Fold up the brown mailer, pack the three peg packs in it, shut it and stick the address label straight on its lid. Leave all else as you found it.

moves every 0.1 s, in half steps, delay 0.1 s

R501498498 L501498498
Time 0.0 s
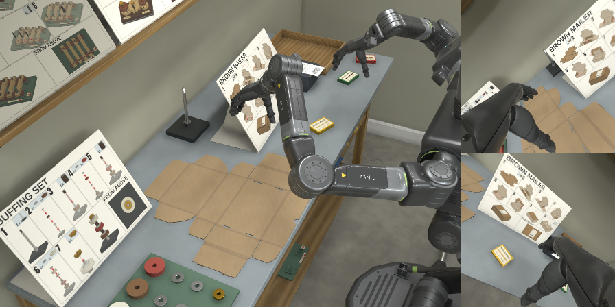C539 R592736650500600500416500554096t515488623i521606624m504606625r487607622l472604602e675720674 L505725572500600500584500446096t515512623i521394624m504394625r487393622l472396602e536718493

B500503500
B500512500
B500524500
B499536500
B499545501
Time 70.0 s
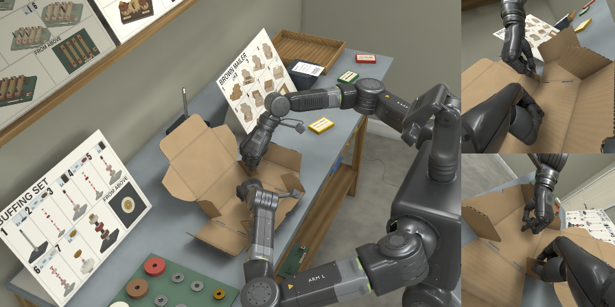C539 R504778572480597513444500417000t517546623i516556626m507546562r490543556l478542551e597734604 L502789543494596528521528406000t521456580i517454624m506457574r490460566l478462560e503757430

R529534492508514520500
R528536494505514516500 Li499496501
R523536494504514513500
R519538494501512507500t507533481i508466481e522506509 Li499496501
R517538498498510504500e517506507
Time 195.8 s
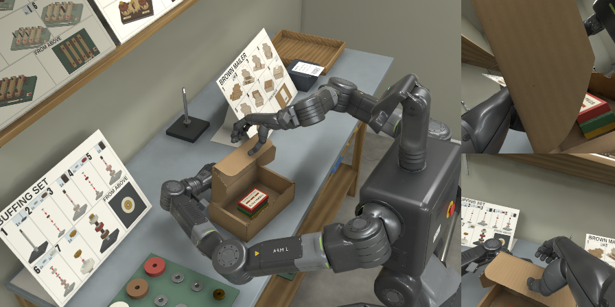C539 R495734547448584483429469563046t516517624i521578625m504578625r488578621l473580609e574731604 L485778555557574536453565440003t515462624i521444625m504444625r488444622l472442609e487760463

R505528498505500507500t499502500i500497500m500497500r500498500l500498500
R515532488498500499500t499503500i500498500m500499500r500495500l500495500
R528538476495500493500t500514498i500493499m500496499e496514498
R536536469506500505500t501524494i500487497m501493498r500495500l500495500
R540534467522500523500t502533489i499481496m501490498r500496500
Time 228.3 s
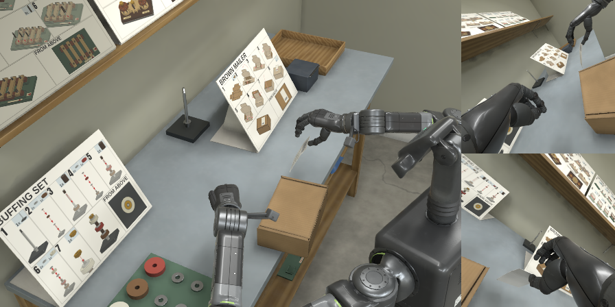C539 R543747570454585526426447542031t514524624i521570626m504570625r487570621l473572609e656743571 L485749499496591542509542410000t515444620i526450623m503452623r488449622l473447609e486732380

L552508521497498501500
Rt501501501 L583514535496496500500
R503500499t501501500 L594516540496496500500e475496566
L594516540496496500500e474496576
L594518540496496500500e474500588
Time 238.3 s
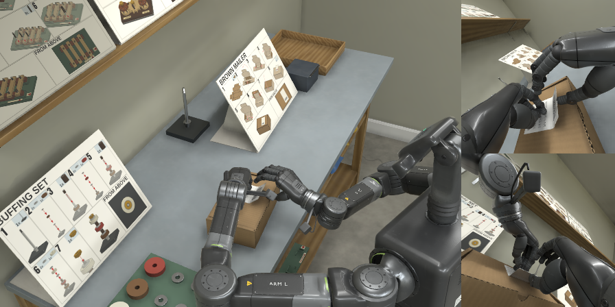C539 R508763534425545548467411531031t515524624i521570626m504570625r487570621l473572609e613777554 L495771538503593535489535407000t514441616i524456621m502449623r488449622l473447609e477734422

Lt504490494
Li502510495
Li502510496m503509497
Rt500500501 Lt507491495
R502492501 Lt506493497i502508496m503508497
R502486501 Lt505500502i503504497m502506498
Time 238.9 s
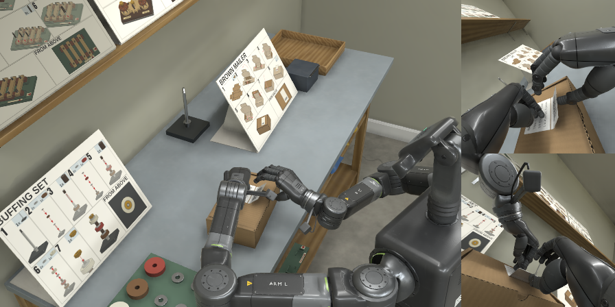C539 R508763534425545548467411531031t515524624i521570626m504570625r487570621l473572609e613777554 L495771538503593535488535407000t511436613i519458621m502449624r488449622l473447609e477734422

R502484501t500501500 Lt503507507i504500499m502503499
R503484499 Lt501514510i503496501m501501501
R504482497 Lt498520511i501492503m500499502
R505480498t500505499 L505518496t498518508
R505484498t500507498 Lt498518507i501496501m500499502
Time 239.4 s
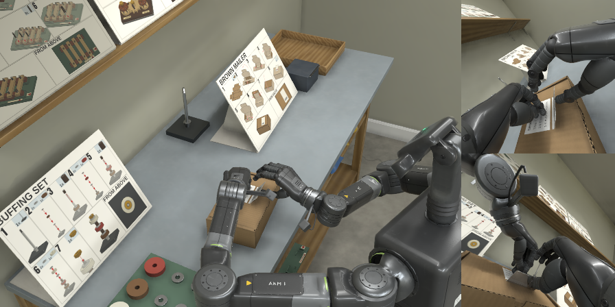C539 R507761535425545548466411531035t515519626i521570626m504570625r487570621l473572609e612776554 L494771538503593535488536407000t514439619i523454622m503450623r488449622l473447609e477734422

R505488498t500509498 Lt498516504i501497500
Rt499510498 Lt497516505
Rt500503500 Lt497515505i501498501
R502498501t500498501 Lt497513505i502498501m500499502
R502494501 Lt496514505
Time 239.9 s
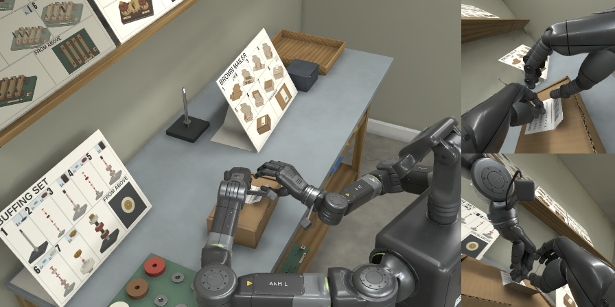C539 R508759534424545548467411531028t515527624i521570626m504570625r487570621l473572609e612775554 L495771538503594535488535407000t514441620i524452621m503451623r488449622l473447609e477734422

R504490500t500498500 Li502497501
R505488498 Lt496514504m500498502
R507486499
R506486497
R505488498 Lt495511504i501499501m500499502
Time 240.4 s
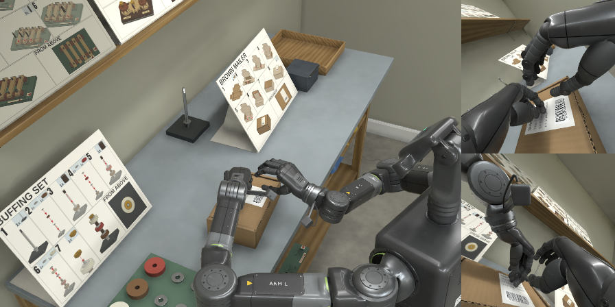C539 R508756534425545548467411531031t515524624i521570626m504570625r487570621l473572609e612775555 L495771538503594535488535407000t515443621i525451622m503451623r488449622l473447609e477734422

hold
R503496499
Lt495513504i501498501m500498502
R502498501
hold
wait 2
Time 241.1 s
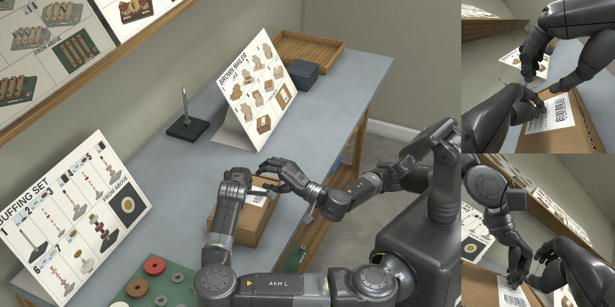C539 R509755534425545548467411531031t515523624i521570626m504570625r487570621l473572609e612774555 L495771538503594535488535407000t515445622i526451623m503451623r488449622l473447609e477734422

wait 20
Lt494512503
hold
hold
hold
hold
hold
hold
hold
Lm499498502
hold
Lt495511503i501498501
Lt495511503
Lm500497502
Lt495511503
hold
hold
Lt496507501i499501500m500499502
R515486506e508490511 Lt498501499i498504499m500500501
R543464513e526480525 Lt499496497i497506498m500502501
R561454534498494495500t500495500i500505500m500506500r500505500l500505500e554464544 Lt503475482i496517492m501508497
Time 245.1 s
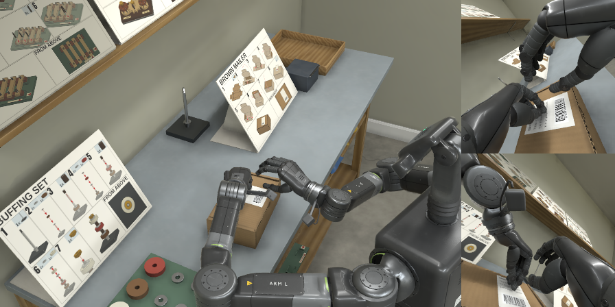C539 R510754534425545548467411531031t515523624i521570626m504570625r487570621l473572609e612774555 L495771538503594535488535407000t515446621i526451624m503451623r488449622l473447609e477734422

R562458559496484482500t500489500i500511500m500511500r500511500l500511500e588442560 Lt503475483i495516492e499498502
R549468580493474469500t500485500i500516500m500515500r500514500l500515500e613418564 L501512498t504478485i498517492
R540476591492468464500t500483500i500517500m500517500r500516500l500512499e627398555 L499500497
R533482592490466463500t500482500i500517500m500517500r500516500l500511497 L500490500
R526484588492466464500t500483499i500514500m500517500r500517500l500513494e600388525 L500480500t506485492i502511494m502507498
